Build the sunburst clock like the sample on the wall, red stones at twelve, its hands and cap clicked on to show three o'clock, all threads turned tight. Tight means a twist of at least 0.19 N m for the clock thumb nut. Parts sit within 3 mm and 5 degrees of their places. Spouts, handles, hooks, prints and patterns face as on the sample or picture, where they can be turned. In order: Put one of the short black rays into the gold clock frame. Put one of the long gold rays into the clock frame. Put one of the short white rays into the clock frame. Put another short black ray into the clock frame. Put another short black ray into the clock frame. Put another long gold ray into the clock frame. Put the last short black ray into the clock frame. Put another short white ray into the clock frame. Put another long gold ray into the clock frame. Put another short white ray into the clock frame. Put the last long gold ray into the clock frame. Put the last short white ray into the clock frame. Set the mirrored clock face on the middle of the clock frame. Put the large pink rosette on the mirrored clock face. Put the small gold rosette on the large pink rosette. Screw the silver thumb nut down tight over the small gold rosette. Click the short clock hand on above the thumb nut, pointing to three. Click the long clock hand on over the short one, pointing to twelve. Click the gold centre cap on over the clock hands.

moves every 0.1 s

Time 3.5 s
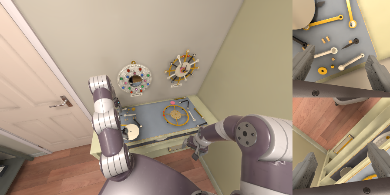C545 R577670303500600501409500541094e569550271 L438675387500600500409500542094e453569339

R501499499 L500499499
B502498504
B507493513
R501500499 B514486526
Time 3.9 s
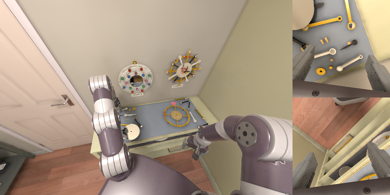C545 R578669303501600501409500541094e569550270 L438675387500600500409500541094e455569340

B520479538
L504498500 B527473550
B532468559
R501500500 B537464567
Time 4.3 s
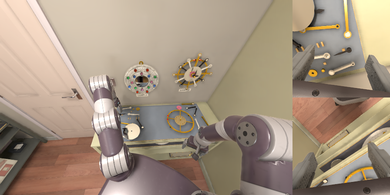C545 R577670303500600501409500541094e569550271 L438675387500600500409500542094e454569340

B540462572
L500500500 B541461575
B542461576
B541461575
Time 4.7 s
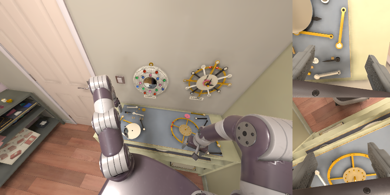C545 R577670303500600501409500541094e566550269 L438675387500600500409500542094e453569340

B539463571
B535466564
B530470556
B524476546
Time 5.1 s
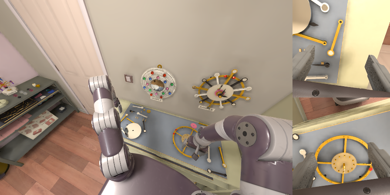C545 R576670302500600500409500541094e566550269 L437675387500600500409500542094e452569339

B518482534
B511488521
B504495509
hold
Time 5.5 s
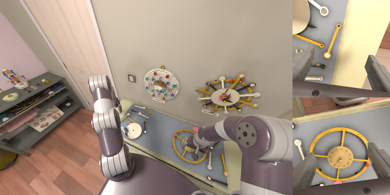C545 R576670302500600500409500541094e567550270 L437675386500600500409500541094e452569339

hold
hold
hold
hold
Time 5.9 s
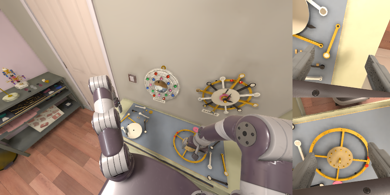C545 R577670303500600500409500541094e569550271 L438675387500600500409500541094e453569339

hold
hold
hold
R500501499 L500501499
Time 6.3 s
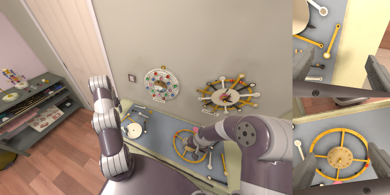C545 R577670303500600501409500541094e569550271 L438675387500600500409500541094e453569339

R501508499e500508501 L501507499e500508500
R501516499e500517500 L501515499e500516500
R501522498e500522501 L501521499e500522501
R500524498e501523503 L501523499e500523501
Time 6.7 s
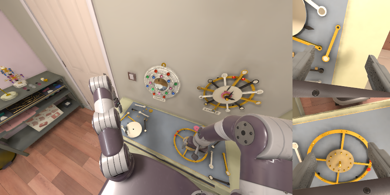C545 R577671302500600500409500541094e569550272 L438676387500600500409500541094e453569340

R500522498e500522502 L500522498e500522501
R501520499e500520500 L500519498e500520500
R501519499e500520500 L500518499e500520500
R500519499e500520500 L501518499e500521500
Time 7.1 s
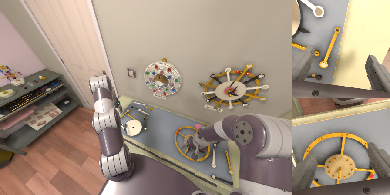C545 R577671303500600501409500541094e569550272 L438677387500600500409500541094e453569340

R500516499e499518497 L501516499e501519499
R501509499e499512495 L500508499e501512498
R501502498
hold
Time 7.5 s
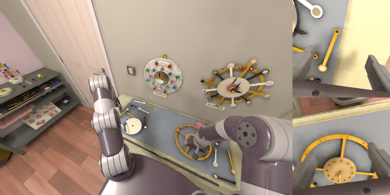C545 R577669302500600501409500541094e569550271 L438675387500600500409500542094e453569339

hold
hold
R501500500500501500460 L502501498500501500460
R507501504500504500460 L505507494500506500460
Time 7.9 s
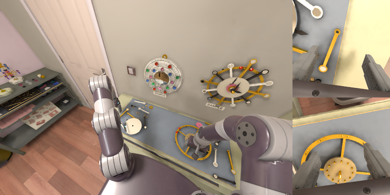C545 R577670303500600500409500542064e569551271 L438676387500600500410500543067e453569339

R515503508500508500460 L509515490501510500460
R525505516501515500476 L511519488501513500476
R534506522501520500500 L511518488500513500500
R543508528501525499500 L507511493500509501500
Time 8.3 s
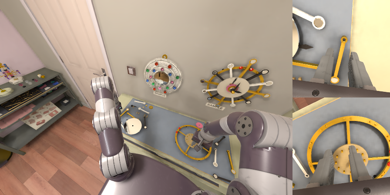C545 R589672311500600501422500563030e575554276 L442684382500600500419500559030e454571341

R549509532501529499500
R552510533501531499500 L500499498
R552510534502531499500
R552510533502530499500
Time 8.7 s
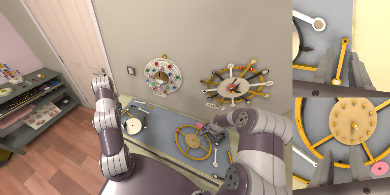C545 R611677326501600502458499591030e587564285 L442684382499600501420499560030e454572341

R552509534502531499500
R552509534502531499500
R552510534501531499500
R547509531501528499500
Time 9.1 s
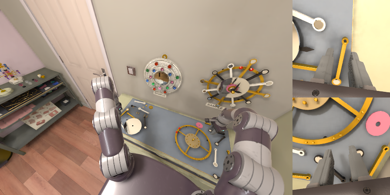C545 R633681340501600502503498600030e599579293 L442684382499600501420499560030e454572341

R541508527502524499500
R531505520502518498500
R521503513502513499500
R510501507
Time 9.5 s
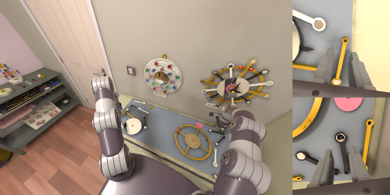C545 R645684348502600503527497596030e606593297 L442684382499600501420499560030e454571340

R503500502501502499500
hold
hold
hold
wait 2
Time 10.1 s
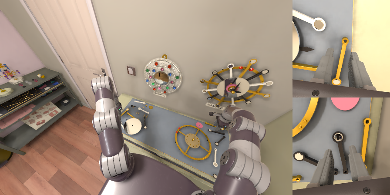C545 R645684348503600503528496596030e606594297 L442684382499600501420499560030e454572341

L500498498
hold
R500499498
hold
hold
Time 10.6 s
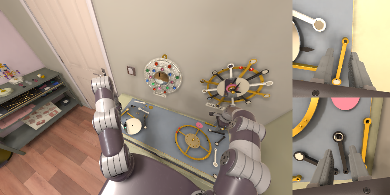C545 R645684348503600504528496596030e606594297 L442684382499600501420499560030e454571340

R504504497
R509510496
R512516495
R512519494
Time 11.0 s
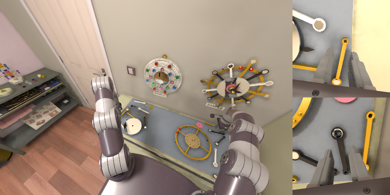C545 R649689347503600503528496596030e608598297 L442684382499600501420499560030e454571340

R508520496
R504518498
R502515498
R501511499
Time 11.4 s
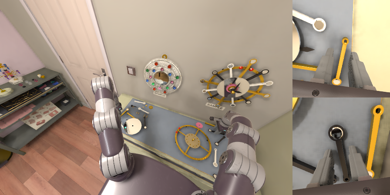C545 R651697346503600503528496596030e610605297 L442684382499600501420499560030e454571340

R500506499
hold
hold
hold
R499499499500500500470
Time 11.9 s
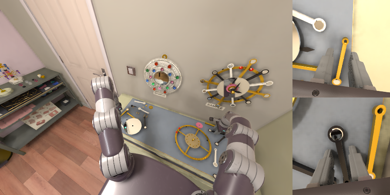C545 R651698346503600503528496596027e610607297 L442684382499600501420499560030e454571340

hold
hold
hold
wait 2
R500491498
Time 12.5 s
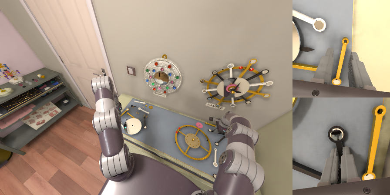C545 R651698346503600503528496596009e610607297 L442684382499600501420499560030e454571340

R499481499500501500500
R491471500500504500500 L500499499
R479468501500509501500
R459478502499517501500
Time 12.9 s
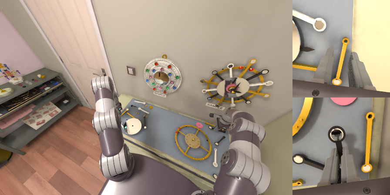C545 R645686347503600504537495593009e607596297 L442684382499600501420499560030e454571340

R442491505499524501500
R435497506499528502500
R434498506499529502500
R434498505499528502500
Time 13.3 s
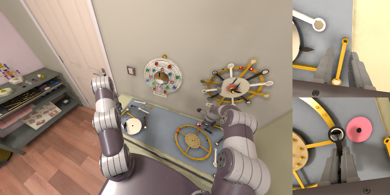C545 R617685350503600501571497570009e593585300 L442684382499600500420499560030e454571340

R435498505499528501500
R440498505499526501500
R447499505500523501500
R460501503500518501500
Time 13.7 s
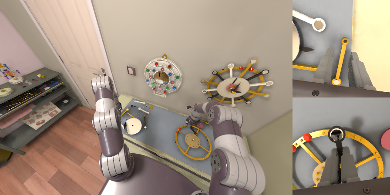C545 R593685353502600500592498540009e579580303 L442684382499600500420499560030e455571340

R473501501500512501500
R486501500500507501500
hold
hold
hold
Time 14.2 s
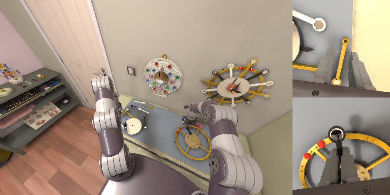C545 R587685353501600500595499531009e575580303 L442684382499600500420499560030e455571340

R501503500 L502504503
R501508501 L503510507
R501511501501499501500 L504516510500500499500
R501510500 L504519510
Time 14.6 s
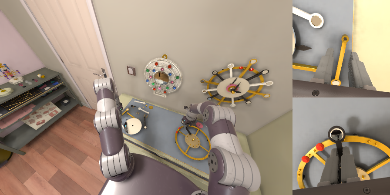C545 R587688354501600500595500532009e576582305 L443688385500600500420500560030e455576343

R500508499 L503519506
R500507498 L502517502
R500506498 L501514500
R500504499 L501511500
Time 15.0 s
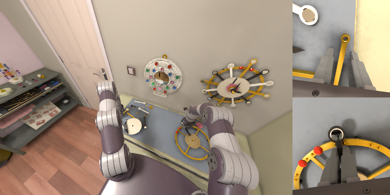C545 R587692354500600500595500532009e576585305 L444696387500600500420500560030e454583347

R500502499 L500506499
hold
hold
L501498499
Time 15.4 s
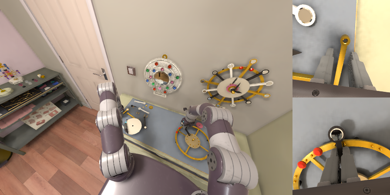C545 R587693354500600500595500532009e576585306 L444698387500600500420500560030e454584347

R501500499500500500510 L501498499500500500470
hold
hold
hold
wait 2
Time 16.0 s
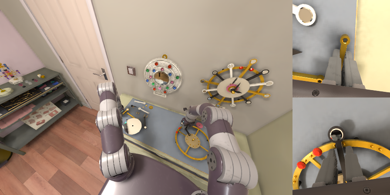C545 R587693354500600500595500532019e576586306 L444698387500600500420500560008e454584347

R501490498500501500500 L501491499
R503481495500502500500 L503483498501499500500
R513477485500507500500 L515478493500495500500
R525477473500512500500 L530478489500491500500
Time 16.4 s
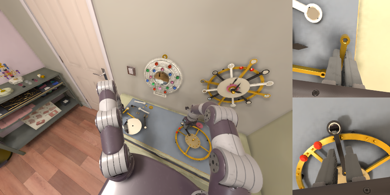C545 R592685350501600500597499525019e579577300 L449691385500600501417500555008e459576344

R535477464500517500500 L545482484500487500500
R541478458500520500511 L555487481500483500500
R543487455500522500500 L558492480500482500500
R544497454500522500500 L559496479499482499500
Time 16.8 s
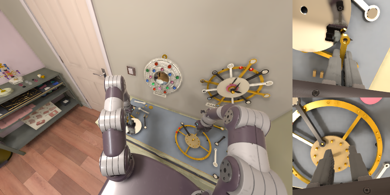C545 R608678332500600501600500495030e588568289 L471687378499600501406499533008e474569341

R544506453499522500500 L559498479499482498500
R544510454499522499500 L560499479500482499500
R541511457499521499500 L560499479500482499500
R536510463500518499500 L560499479500482499500
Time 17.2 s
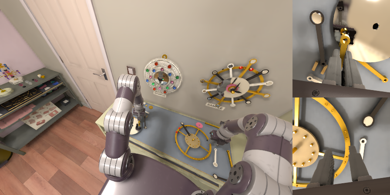C545 R625682315500600501594500467030e597569282 L494687370499600501401499510008e487567338

R527508471500513500500 L560499479500481499500
R518505480499509500500 L559499479500481499500
R509502489499505499500 L559499480499482498500
L559499479499482498500
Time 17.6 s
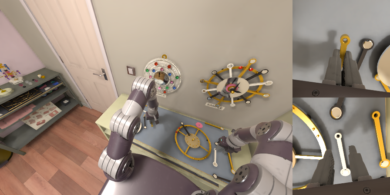C545 R633685307500600501589500454030e603570278 L519686361499600501402499482008e503568332

R500499499 L559499480500482499500
L559499480500482499500
L560499479500481499500
L560499479500481499500
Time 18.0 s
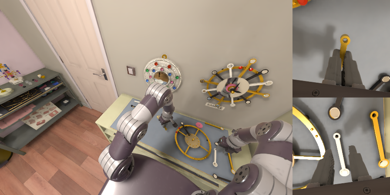C545 R633685306501600501589500454030e603570278 L545686352499600501410499456008e519571324

L560499480500482498500
L558499480500482498500
L553499481500483499500
L546499484500486499500
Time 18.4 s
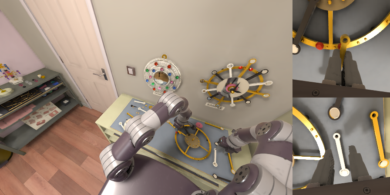C545 R633685306501600501589500454030e603570278 L570686344499600501425500434008e531577317

L535499488500489499500
L524499492500492499500
L512499495
hold
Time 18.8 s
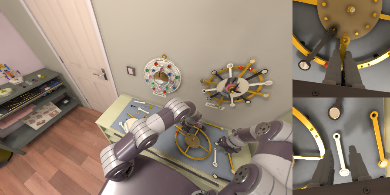C545 R633685307501600501589500454030e602570278 L581685340500600500433500425008e536582314

hold
hold
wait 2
R498499500 L498499500
hold
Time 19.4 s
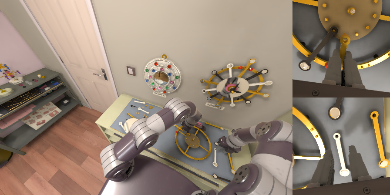C545 R633685307501600501589500454030e602570278 L581686340500600500433500426008e536582314

L498499500
hold
hold
R496504496 L498504500
R493510493 L498508499
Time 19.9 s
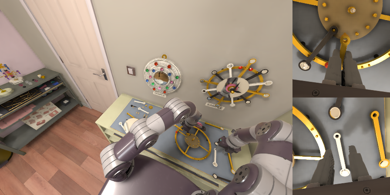C545 R633686306501600500589500454030e603571278 L581686340500600500433500426008e536583314

R492514492 L499510499
R491517492 L499510500500500499500
R493518494 L499509500
R496517497 L499507499
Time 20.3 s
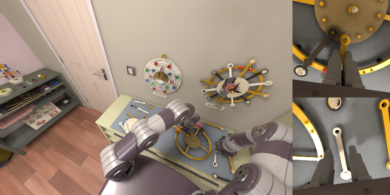C545 R630693303501600500589500454030e604575279 L581691340501600500433500426008e537586315

R498515499 L499505499
R499511500 L499504500
R499505500 L498502500
hold
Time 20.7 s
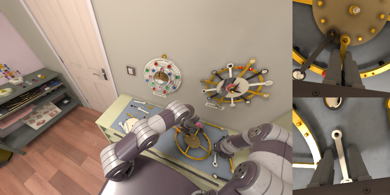C545 R629699303501600500589500454030e605579281 L581693340501600500433501426008e537587315

hold
L499499499
R499499499500500500470 L499499499500500500510
hold
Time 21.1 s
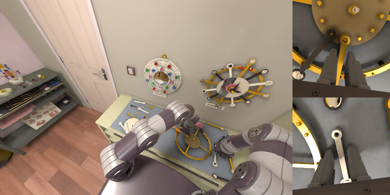C545 R629699303501600500589500454012e605579281 L581693340501600500433500426018e537587315

L499499500
hold
hold
hold
R499490500 L498491500
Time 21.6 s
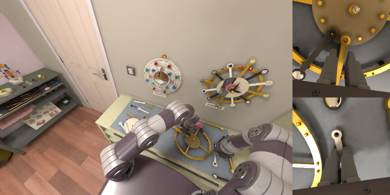C545 R629698303500600500589500454008e605579281 L581693340500600500433500426018e537587315

R499480500500499500500 L495483500500501500500
R497472502500494500500 L480483504500505500500
R494469505500486500500 L463488509500510500500
R491479510500472500500 L450492513500514500500
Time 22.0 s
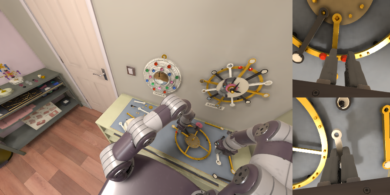C545 R628687305501600501595499468008e601571279 L570687343501600500426501433018e532579316

R489492515500461500500 L441496515500516500511
R488498517500456500500 L438497516500517501500
R488499517500456500500 L438497516500518501500
R488499516500456500500 L438497515500518501500
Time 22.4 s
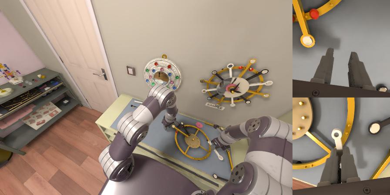C545 R624686312501600500595499533008e598570282 L544686350501600500411501454029e519570322

R488498515501456500500 L438498515500517501500
R487498516501456500500 L437498516500517501500
R487498516500457500500 L438497516500517501500
R489499514500460500500 L443497515500516501500
